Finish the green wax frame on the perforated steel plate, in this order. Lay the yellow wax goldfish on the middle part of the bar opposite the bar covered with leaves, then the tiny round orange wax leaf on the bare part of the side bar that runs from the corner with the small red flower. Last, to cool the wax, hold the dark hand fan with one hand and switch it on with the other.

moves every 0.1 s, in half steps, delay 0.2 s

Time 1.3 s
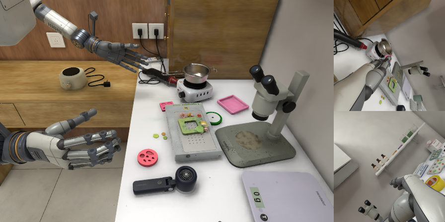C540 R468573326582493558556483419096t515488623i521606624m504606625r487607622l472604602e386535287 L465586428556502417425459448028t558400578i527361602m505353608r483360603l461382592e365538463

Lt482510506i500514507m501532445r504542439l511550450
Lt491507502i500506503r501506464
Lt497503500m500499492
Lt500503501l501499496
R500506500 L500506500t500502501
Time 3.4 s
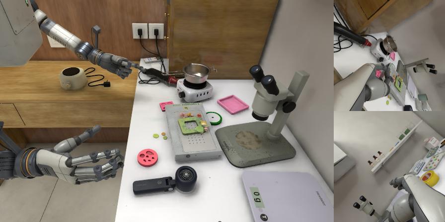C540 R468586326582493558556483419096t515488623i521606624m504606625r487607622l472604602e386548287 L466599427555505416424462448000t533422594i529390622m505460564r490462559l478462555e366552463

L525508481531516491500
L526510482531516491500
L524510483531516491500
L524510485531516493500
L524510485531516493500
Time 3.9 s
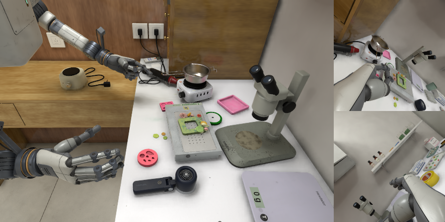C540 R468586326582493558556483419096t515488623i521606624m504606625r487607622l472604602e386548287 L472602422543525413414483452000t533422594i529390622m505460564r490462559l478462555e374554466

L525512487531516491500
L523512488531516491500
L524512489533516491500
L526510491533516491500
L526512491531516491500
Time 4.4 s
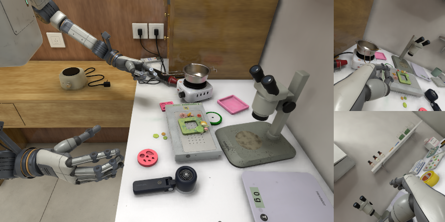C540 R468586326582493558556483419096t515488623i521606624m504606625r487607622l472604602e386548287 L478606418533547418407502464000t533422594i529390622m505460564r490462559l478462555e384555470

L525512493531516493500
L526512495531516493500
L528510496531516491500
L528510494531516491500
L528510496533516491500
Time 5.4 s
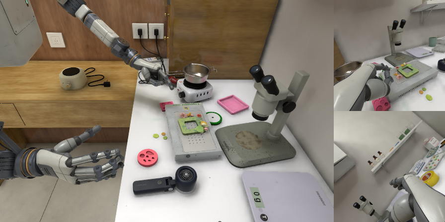C540 R468586326582493558556483419096t515488623i521606624m504606625r487607622l472604602e386548287 L493613416523583450404529505000t533422594i529390622m505460564r490462559l478462555e410549476

L531506504531516493500
L533506503531516493500
L533506503531516491500
L534512501529514492500e549484483
L538526493523512494500e547498471
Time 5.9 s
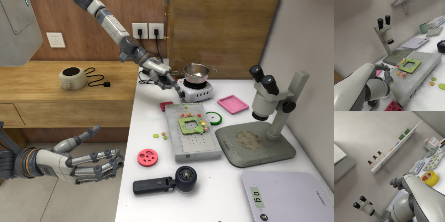C540 R468586326582493558556483419096t515488623i521606624m504606625r487607622l472604602e386548287 L501616417524593472409532528000t533422594i529390622m505460564r490462559l478462555e424543475

L536534489515508495500e536514464
L525532487e520524465
L516524490502500499500e508520474
L507512495e502512487
Le499504498
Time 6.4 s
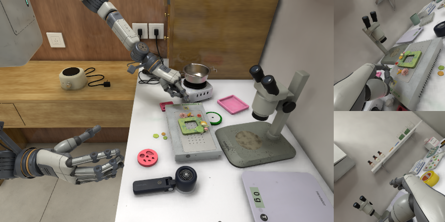C540 R468586326582493558556483419096t515488623i521606624m504606625r487607622l472604602e386548287 L510623416527595487414530542000t533422594i529390622m505460564r490462559l478462555e434544468

hold
L500498500
L500502494500498500500
L498508482500490500500
L497516467500482500500
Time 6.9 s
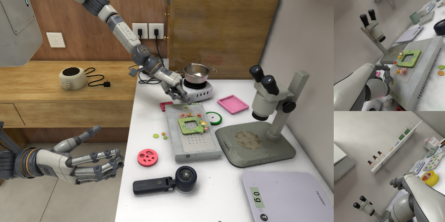C540 R468586326582493558556483419096t515488623i521606624m504606625r487607622l472604602e386548287 L511624416527595487414530542000t533422594i529390622m505460564r490462559l478462555e435546466

L498522458500478500500
L499526462500480500500
L499524479
L498520494500496500500
L500514500
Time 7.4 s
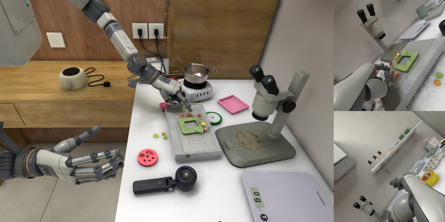C540 R468586326582493558556483419096t515488623i521606624m504606625r487607622l472604602e386548287 L511629408529595491409530528000t533422594i529390622m505460564r490462559l478462555e436551459

L499508503
L498504511
L497502522
L500500525
L503500527
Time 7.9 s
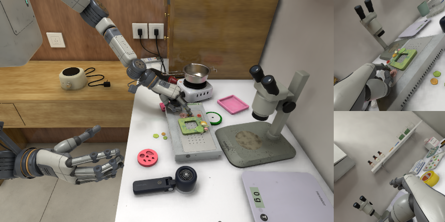C540 R468586326582493558556483419096t515488623i521606624m504606625r487607622l472604602e386548287 L510632408529595492409530527000t533422594i529389621m505460564r490462559l478462555e434554457

L507502521
L507502513
L505500507
hold
Li499501500
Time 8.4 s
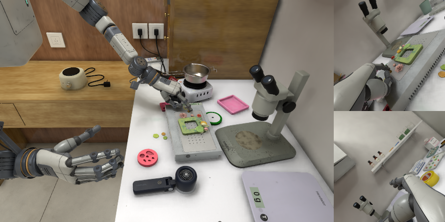C540 R468586326582493558556483419096t515488623i521606624m504606625r487607622l472604602e386548287 L511632413529595491409530527000t533422594i529389621m505460564r490462559l478462555e433553459

hold
L500494500i499502500
L500482500
L490472495500504500500
L467470484504508499500i501499500
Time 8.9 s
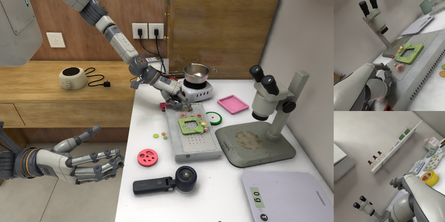C540 R468586326582493558556483419096t515488623i521606624m504606625r487607622l472604602e386548287 L512632414529595491409530527000t533422594i528390621m505460564r490462559l478462555e433553460

L444478473505514496500e485484531
L424490465507520495500e475494526
L416498462509522495500e469504520
L413506459509524495500e467510514
L432520465507520495500e473516501
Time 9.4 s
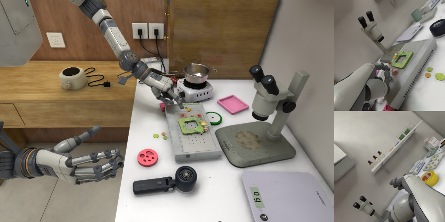C540 R468586326582493558556483419096t515488623i521606624m504606625r487607622l472604602e386548287 L501625409531595492412531537000t533422594i529390621m505460564r490462559l478462555e430549467

L462546477504512499500e481528481
R500500500 L489556487e487532471
L501548496500502500500e493526473
L502528499
L500512500
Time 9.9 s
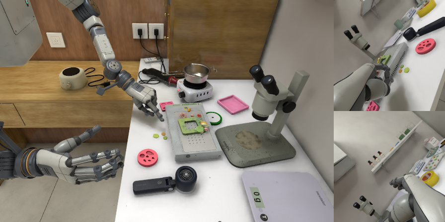C540 R468586326582493558556483419096t515488623i521606624m504606625r487607622l472604602e386548287 L486633401532594492419532550000t533422594i529390621m505460564r490462559l478462555e424555465

hold
hold
hold
L504502492
L507506485
L508510476500498500500
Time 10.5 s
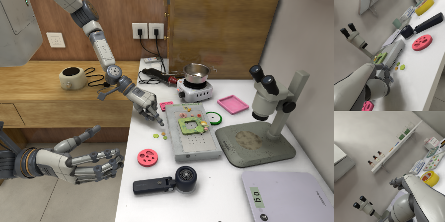C540 R468586326582493558556483419096t515488623i521606624m504606625r487607622l472604602e386548287 L487637401533594492420532550000t533422594i529390621m505460564r490462559l478462555e423557462

L507512472
L506516481
L504516492
L499510498
hold
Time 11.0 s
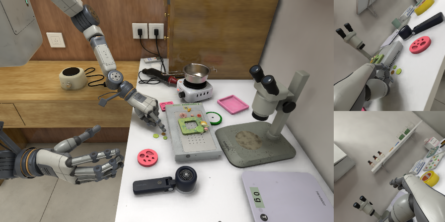C540 R468586326582493558556483419096t515488623i521606624m504606625r487607622l472604602e386548287 L488640396533594492419532550000t533422594i529390621m505460564r490462559l478462555e425560457

L500500500
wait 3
L500502500
L500506500
L500508500497500499500
L500508500
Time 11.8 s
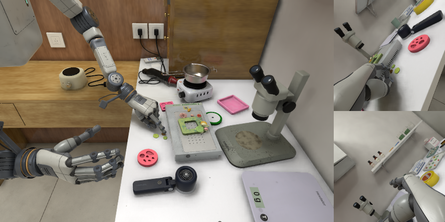C540 R468586326582493558556483419096t515488623i521606624m504606625r487607622l472604602e386548287 L489641395533594492419532550000t533422594i529390621m505460564r490462559l478462555e424560456

L500508500
L498510501
L500498500
hold
Li500503501
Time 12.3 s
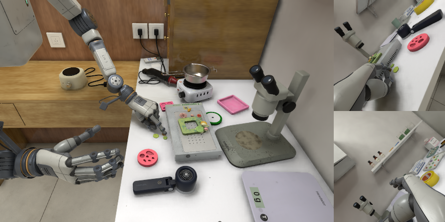C540 R468586326582493558556483419096t515488623i521606624m504606625r487607622l472604602e386548287 L489643395534594491420534549000t533422594i529388620m505460564r490462559l478462555e423562454

hold
hold
hold
L498502501
L496504501
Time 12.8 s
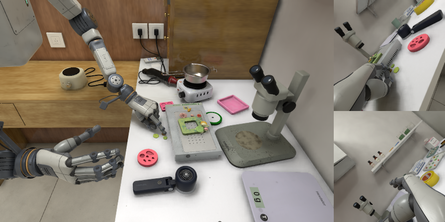C540 R468586326582493558556483419096t515488623i521606624m504606625r487607622l472604602e386548287 L489642395533594491420533549000t533422594i529390621m505460564r490462559l478462555e423562455

L492504507
L486502514i499502501
L478502516
L475502519
L474502522i500503502
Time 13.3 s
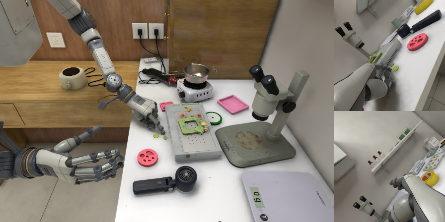C540 R468586326582493558556483419096t515488623i521606624m504606625r487607622l472604602e386548287 L487643397533594491420533549000t533422594i529389621m505460564r490462559l478462555e422561456

L474502522i500504502
L479502518
L482502515i501502501
L490502508i501502501
hold
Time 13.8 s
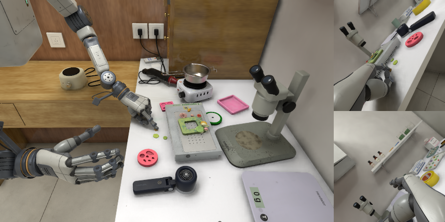C540 R468586326582493558556483419096t515488623i521606624m504606625r487607622l472604602e386548287 L480643402534594491420534549000t533422594i528389621m505460564r490462559l478462555e417560461

hold
L503490501
L506474504i500503500
L517454507505502502500e525468529
L527440510508502506500e544454535
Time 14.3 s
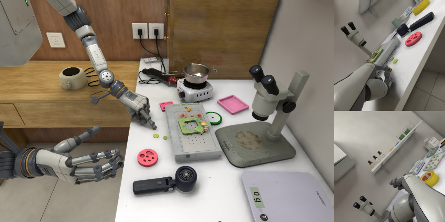C540 R468586326582493558556483419096t515488623i521606624m504606625r487607622l472604602e386548287 L479642403533594491419533549000t533422594i529390622m505460564r490462559l478462555e416560462

L537438514512504511500i500499500e560442532
L540446518514506516500
L535460515512504515500
L524474513510502511500
L510488505
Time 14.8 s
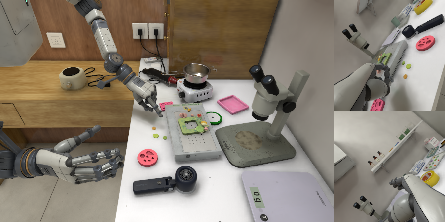C540 R468586326582493558556483419096t515488623i521606624m504606625r487607622l472604602e386548287 L487628406526596498419523554000t533422594i529391622m505460564r490462559l478462555e428547470

hold
L500500500
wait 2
Lt500506508i498500500m500500501
Lt497530525i493501501m500499503r500500501
Lt491557531i490503502m501499505r500500502l500500501
Lt485576520m501498508r500499505l501500502
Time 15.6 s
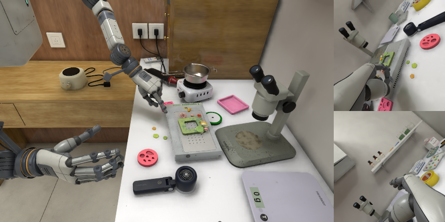C540 R468586326582493558556483419096t515488623i521606624m504606625r487607622l472604602e386548287 L490624408522598502419517556000t533423596i529391622m505460564r490462559l478462555e433542471

Lt486561506i493503501m501498507l500499504
Lt491534498m500498505
Lt496514497i497501500
Lt498506498r500498502l501499501
Lr500499501
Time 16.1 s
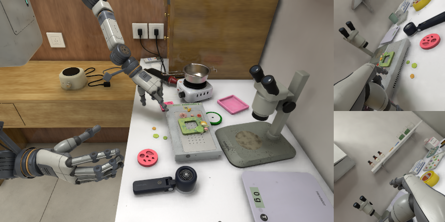C540 R468586326582493558556483419096t515488623i521606624m504606625r487607622l472604602e386548287 L490624408522598502419517556066t517506625i516394624m506457573r490461564l478462558e433542471

Lr500499501
Lr500500501
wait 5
L506496500t500487502i500514502
L515494499501498502500t500483500i500518498
L530494500501496504500t500485498i500516496
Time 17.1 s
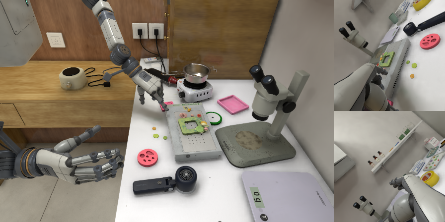C540 R468586326582493558556483419096t515488623i521606624m504606625r487607622l472604602e386548287 L490624408522598502419517556072t515512623i515394624m506457574r490460566l479461559e433542471

L543498502501492504500t500490492i500513484
L556500503502490506500t501489485i501511485
L566500502503490508500t500490485i501510489
L573498502503490508500t501489490i502510497e557476457
L573498502503488508500t501489496i501511500
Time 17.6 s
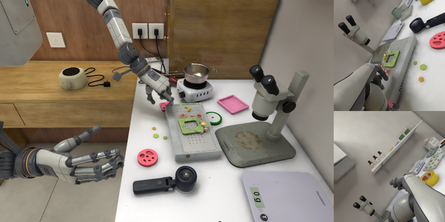C540 R468586326582493558556483419096t515488623i521606624m504606625r487607622l472604602e386548287 L499624409518598505416513552036t516490617i516421611m506457574r490460566l479461559e440540467

L573498504503488508500t501489499i500505500
L569500503503490508500t500496500
L554508502502492506500t500498498i501505497m500500499r500499499l500500499
L540516500501494504500t500503500i500502500m500500501r500499500l500500501
L523518500t500498500m500500501l500500501
